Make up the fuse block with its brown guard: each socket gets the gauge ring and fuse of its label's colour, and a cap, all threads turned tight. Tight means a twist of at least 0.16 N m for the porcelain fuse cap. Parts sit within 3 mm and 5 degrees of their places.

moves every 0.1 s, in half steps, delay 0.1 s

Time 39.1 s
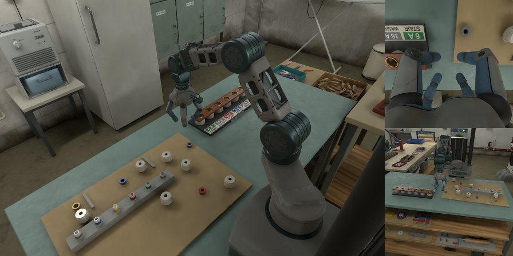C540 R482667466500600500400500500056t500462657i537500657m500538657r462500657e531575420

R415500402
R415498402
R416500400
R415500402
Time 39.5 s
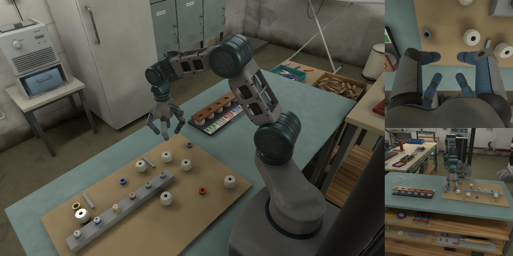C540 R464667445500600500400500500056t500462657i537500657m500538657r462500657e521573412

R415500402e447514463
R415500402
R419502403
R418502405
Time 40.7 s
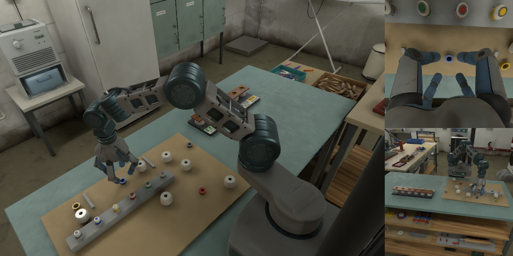C540 R425675402500600500400500500056t500462657i537500657m500538657r462500657e491583392

hold
hold
R502518501t500505500i495500500m500495500r506500500
R503536499t500511500i488500500m500489500r512500500
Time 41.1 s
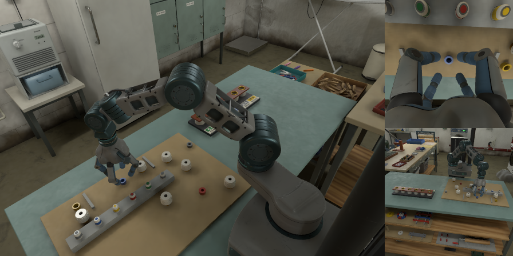C540 R425676402500600500400500500056t500462657i537500657m500538657r462500657e491583392

R501542498t500511500m500489500r512500500
R500534500t500501500i498500500m500498500r502500500
R502522501t500504499i494500498m500493498r507500498
R502512501t500501500i499500500m500499500r501500500
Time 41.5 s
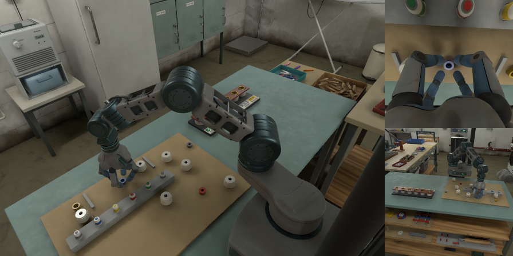C540 R425684401500600500400500500037t500472657i528500657m500528657r473500657e489586393

Rt500505499i493500498m500494498r507500498
Rt500506498i491500497m500492497r509500497
Rt500499500i500500501m500500501r500500501
Rt500501500i498500500m500498500r502500500
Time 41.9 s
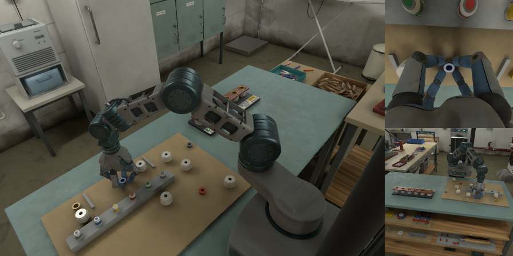C540 R426685401500600500400500500031t500475657i524500656m500525656r476500656e489587393

Rt500503499i495500498m500495498r506500498
Rt500505498i493500497m500493497
Rt500505498i493500496m500493497r508500496
Ri493500497m500493498
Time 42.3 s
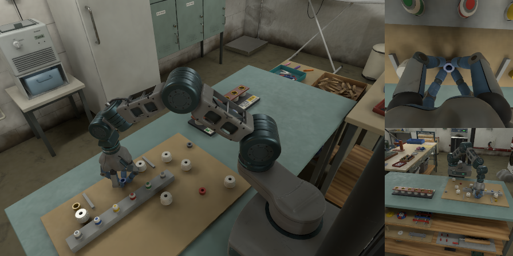C540 R426685401500600500400500500023t500478655i520500655m500521655r480500656e489587393

hold
R500490500
R500472500m500494497
R500444500
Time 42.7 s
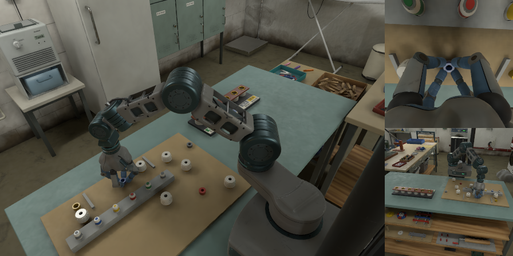C540 R426685401500600500400500500022t500479655i520500655m500520655r481500655e489586393

R500416500i493500497
R510402512
R530402535
R555424563r506500497e561470531
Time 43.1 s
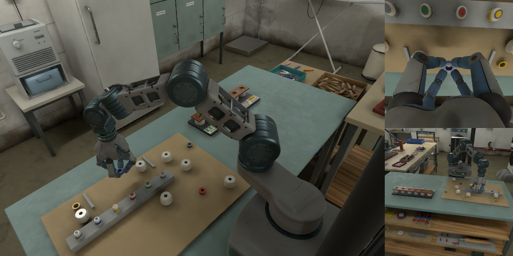C540 R426669402500600500400500500022t500479655i520500655m500520655r481500655e494580392

R577458586
R587486599
R590496602
R590500602
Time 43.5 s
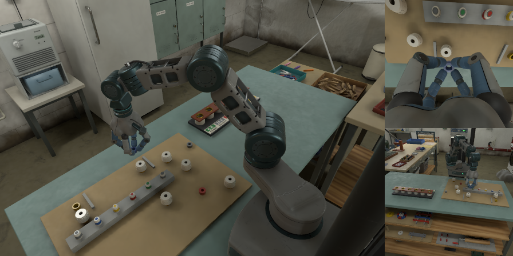C540 R441659418500600500400500500022t500479655i520500655m500520655r481500655e508574400

R592500603
R590500602
R590500602
R589500604
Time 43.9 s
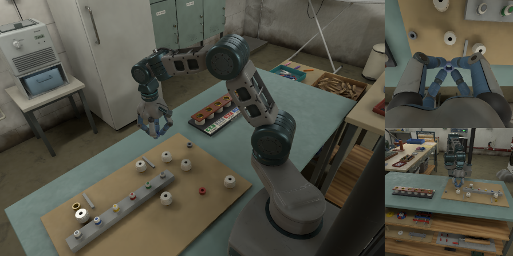C540 R457659437500600500400500500022t500479655i520500655m500520655r481500655e521571408

R590500602
R590500602
R590500602
R590500602m500493497e543516546
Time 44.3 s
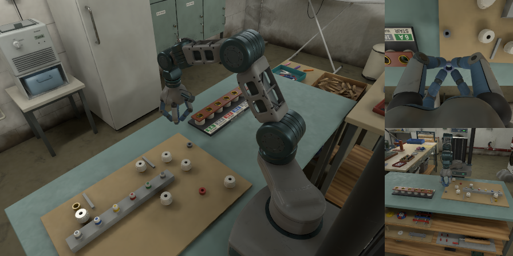C540 R476659458500600500400500500022t500479655i520500655m500520655r481500655e531571416

R590500602
R590500602
R588500601
R588500601
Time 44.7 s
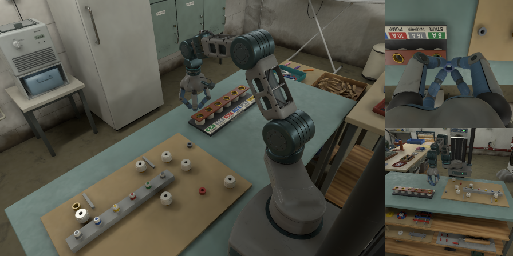C540 R497659482500600499400500499021t500479655i520500655m500520655r481500655e539575426

R590500602
R588500601
R587500599
R581502592
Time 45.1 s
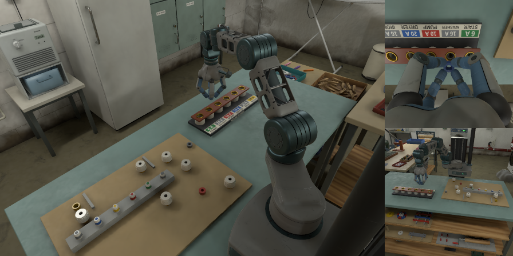C540 R516658503500600499400500500021t500479655i520500655m500520655r481500655e545583438

R572506582
R557514566
R541522550
R523526530
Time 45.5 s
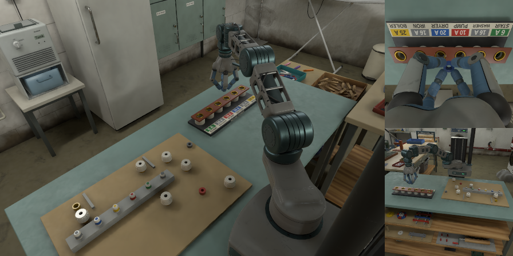C540 R532660520500600499400500500021t500479655i520500655m500520655r481500655e549597450

R508526514
R500520504
hold
Rr506500498
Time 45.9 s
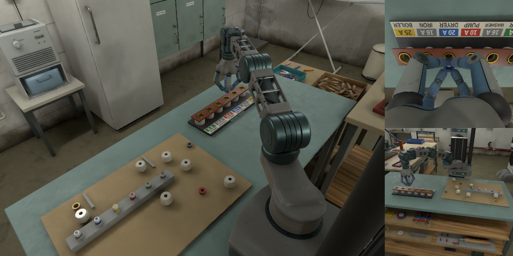C540 R535664524500600500400500500021t500479655i520500655m500520655r481500655e549604453

hold
hold
R501514498r506500497
R501528498m500493496
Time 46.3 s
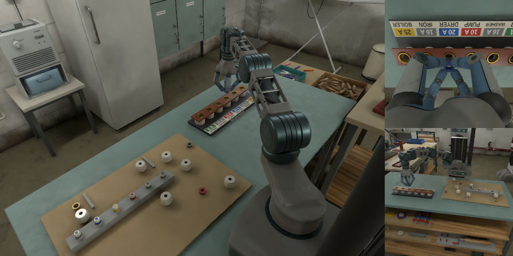C540 R535665524500600500400500500022t500479655i520500655m500520655r481500656e549604453

R502534501
R499534502
R498528499m500493497
R498522499
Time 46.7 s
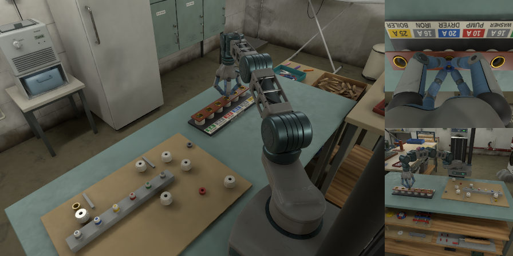C540 R535672524500600500400500500021t500479655i520500655m500520655r481500655e550604453

R500514500
R500508500
R500504500
hold
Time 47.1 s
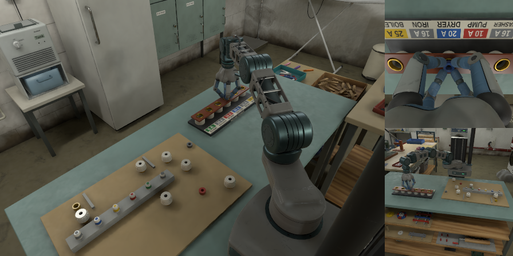C540 R535675524500600500400500500021t500479655i520500655m500520655r481500655e550604453

hold
hold
Rt500501500i496500499m500496499r503500499
R500498500t500501500i499500500m500500499r499500500
Rt500498500i502500500m500502500r498500500
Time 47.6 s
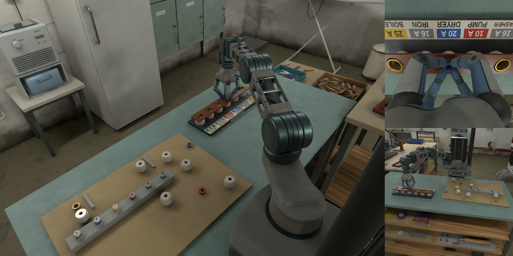C540 R535675524500600500400500500022t500479655i520500655m500520655r481500655e550604453

Rt500496500i504500500m500504500r496500500
Rt500489501i511500501m500510501r488500501
Rt500490501i512500501m500511501r488500501
Rt500492501m500509501r490500501
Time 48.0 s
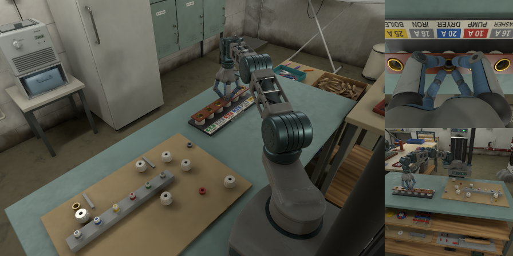C540 R535675524500600500400500500028t500476655i523500656m500523655r478500656e550604453

Rt500496501i505500501m500506502r495500501
Rr497500501
Ri502500501m500502501
R501490498
R501472498t500499500
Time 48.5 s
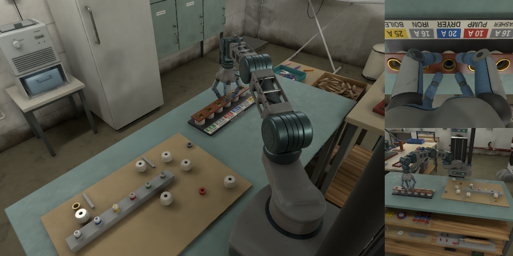C540 R535675524500600500400500500050t500466657i534500657m500534657r466500657e550604453

R492454486e504476489
R477442464
R461448434
R442466408
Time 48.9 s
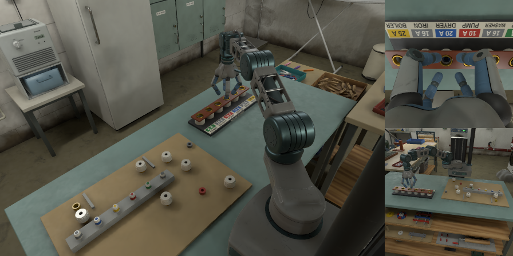C540 R533667521500600500400500500051t500465657i535500658m500535657r465500658e550598450

R434486392
R431496387
R432500385
R431500387
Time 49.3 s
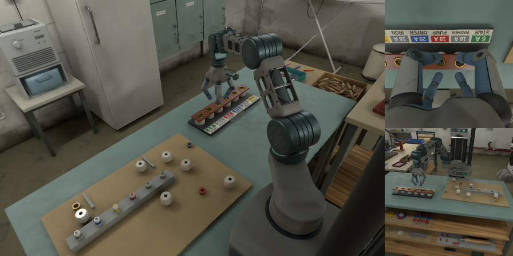C540 R520663500500600501400500500051t500465657i535500658m500535657r465500658e548580435

R431500387e490464441
R431500387
R433500388
R430500389
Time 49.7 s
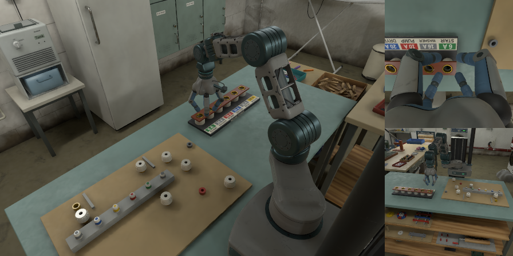C540 R506663477500600501400500500051t500465657i535500658m500535657r465500658e546571422

R429500388
R431500387
R430498389
R430498389
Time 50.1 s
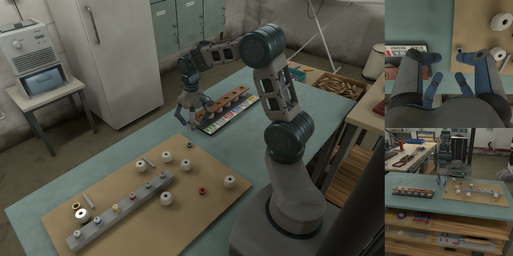C540 R491663453500600501400500500051t500465657i535500658m500535657r465500658e541567411

R431500387
R431502387
R430500389
R432500389
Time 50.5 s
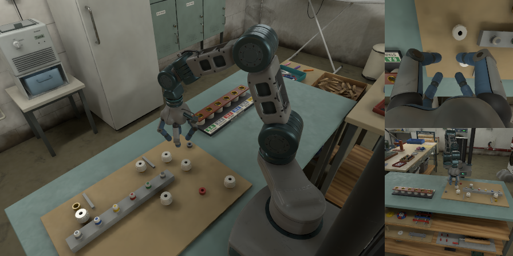C540 R477663430500600501400500500051t500465657i535500658m500535657r465500658e535565402

R434500390e461506468
R435500393
R440502403
R445504413
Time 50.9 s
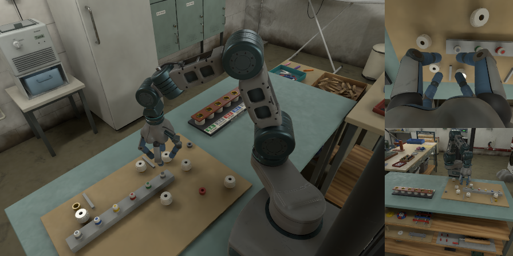C540 R463663407500600500400500500051t500465657i535500658m500535657r465500658e526565395

R457512431
R470520448
R482528468
R490526486
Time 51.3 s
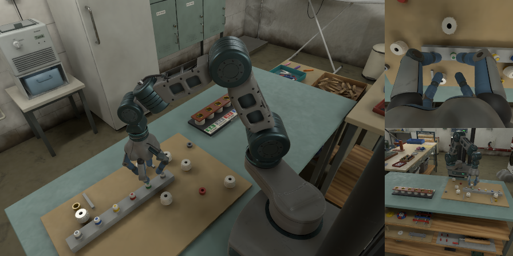C540 R454664393500600500400500500051t500465657i535500658m500535657r465500658e517567390

R499518497
hold
hold
R500500500
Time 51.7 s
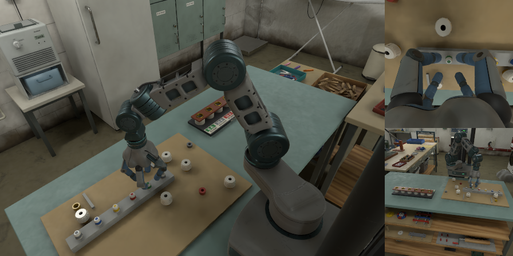C540 R452669390500600500400500500051t500465657i535500658m500535657r465500658e515568389

hold
R500504500t500505500i494500500m500494500r506500500
R500520500t500511500i487500500m500488500r512500500
R500536500t500511500m500488500r512500500
R500540500t500501500i497500499m500498499r503500499
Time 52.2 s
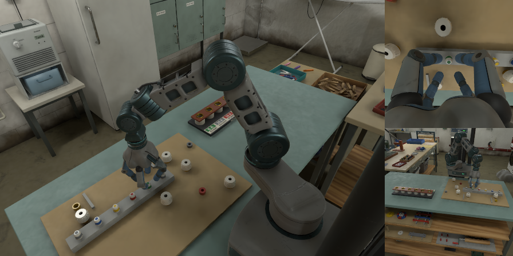C540 R452671390500600500400500500041t500470657i530500658m500530658r470500658e514569389

R500534500t500504499i492500497m500492497r508500497
R500522500t500501500i497500499m500497499r503500499
R500512500t500507498i490500497m500491497r509500497
Rt500508497i487500495m500488495r512500495
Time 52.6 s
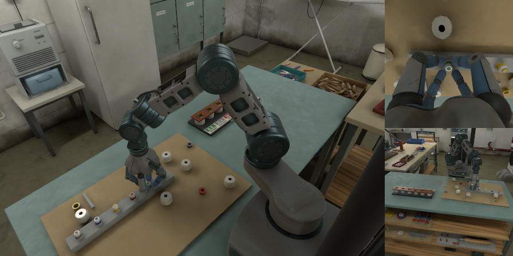C540 R452677390500600500400500500029t500475657i522500656m500523656r478500656e511571389

Rt500502501i502500502m500501502r499500502
Rt500499501i500500501m500501501r500500501
Rt500502499i493500497m500495498r507500497
Rt500506497i489500494m500490495r511500494
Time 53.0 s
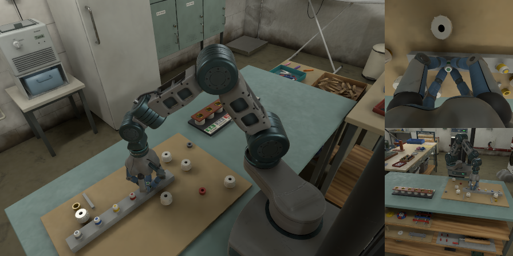C540 R452678390500600500400500500020t500480657i519500657m500519656r481500657e511571389

Rt500502501i502500501m500502502r497500501
Rt500498501i499500500m500501501r501500500
Rt500502499i492500497m500495498r507500497
Rt500507496i485500493m500487493r515500493
R500490500i486500493
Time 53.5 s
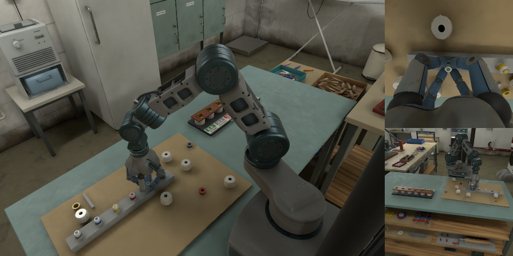C540 R452678390500600500400500500017t500481656i517500656m500517656r482500656e511571389

R500472500
R499446502
R501420503
R514414526m500490495
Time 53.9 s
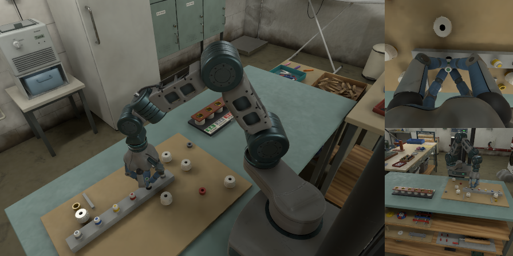C540 R452670390500600500400500500015t500482656i516500656m500516655r483500656e513569389

R531428565
R548454601
R555478616
R558494620
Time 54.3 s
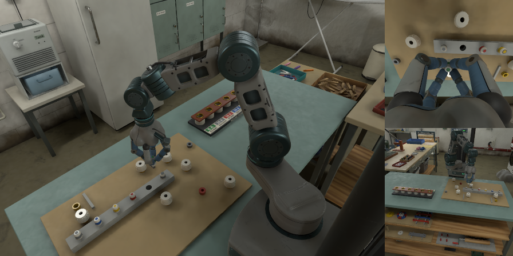C540 R459657405500600500400500500015t500482655i516500656m500516655r483500656e524565393

R560500620
R560500620
R558500620e530510545
R558500620
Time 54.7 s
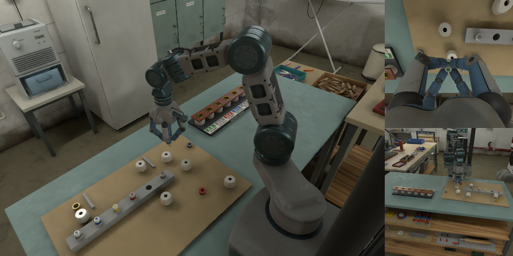C540 R471657430500600500400500500015t500482655i516500656m500516655r483500656e532565401

R557500622
R555500621
R556500619
R559500618
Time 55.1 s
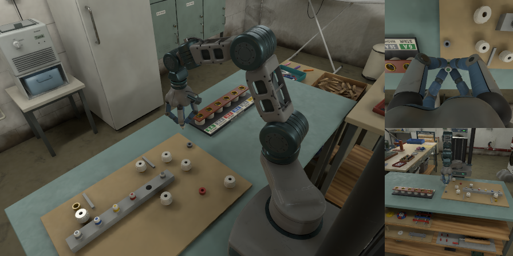C540 R483657455500600499400500499015t500482655i516500656m500516655r483500656e536568411

R557500615
R550502606
R545504596
R537512578
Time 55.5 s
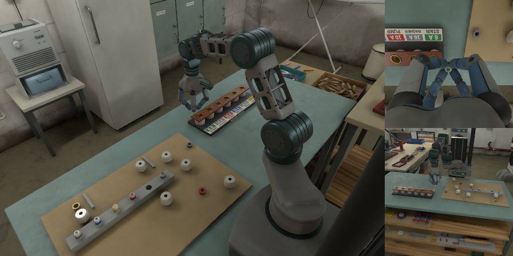C540 R495657478500600499400500499015t500482655i516500656m500516655r483500656e538573423

R526522557
R515526533
R505526515
R501518503
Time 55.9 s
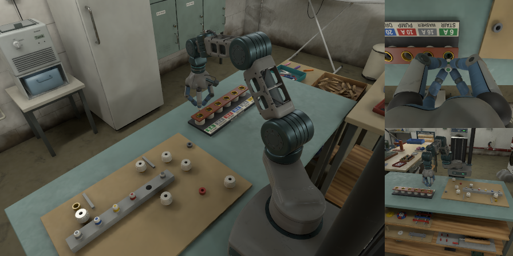C540 R500662489500600499400500500015t500482655i516500656m500516655r483500656e538578430

hold
hold
R498500499
hold
hold
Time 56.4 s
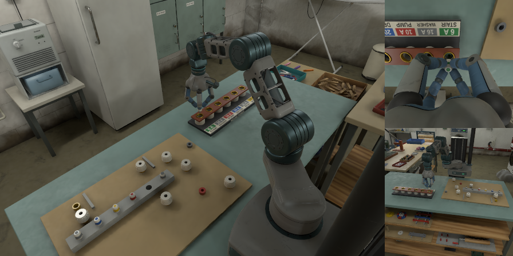C540 R500663489500600500400500500015t500482655i516500656m500516655r483500656e538578431

Ri486500492r514500493
R501508498
R501522498
R501532498
R500534500
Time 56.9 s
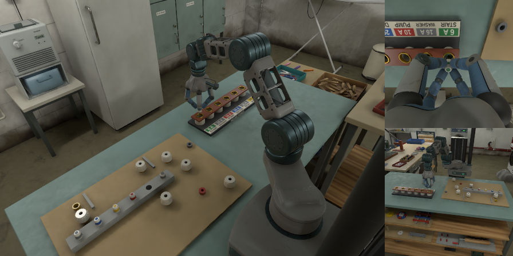C540 R500665489500600500400500500015t500482655i516500656m500516655r483500656e538579431

R500532500
R500526500
R500520500
R500516500
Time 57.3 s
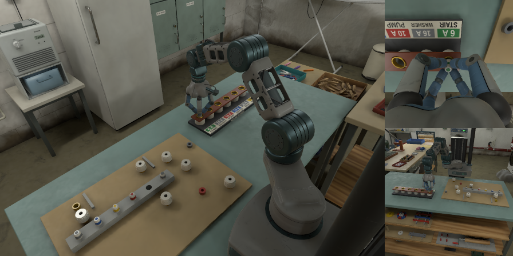C540 R500672488500600500400500500015t500482655i516500656m500516655r483500656e537581433

R500512500
hold
hold
hold
